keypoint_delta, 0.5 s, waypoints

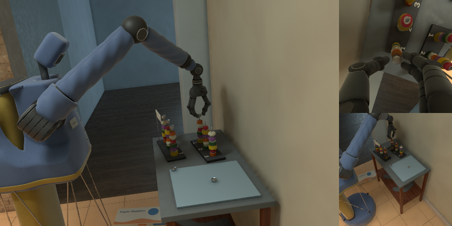R 132 534 1601, 1 100 -1, -91 0 -42, 29, tips 0 -26 176, 15 25 178, -15 25 178. Base. Camera 736, -3 31 95, 100 9 0

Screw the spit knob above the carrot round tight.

R497500501462500529541499473t500500500i500500500m500501500
